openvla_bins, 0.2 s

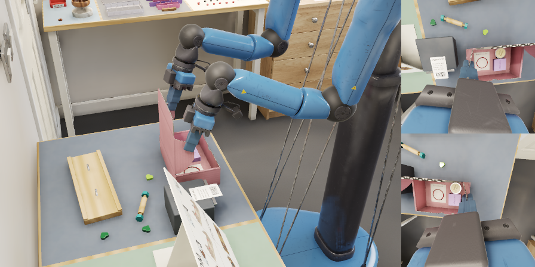R -92 -86 1429, -30 87 39, -53 -49 69, 1. L -29 33 1258, -35 78 53, -3 -57 82, 1. Base. Camera 914, 0 -82 -57

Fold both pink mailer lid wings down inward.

134 132 125 124 155 156 0 130 125 135 127 91 111 0 128 128 128
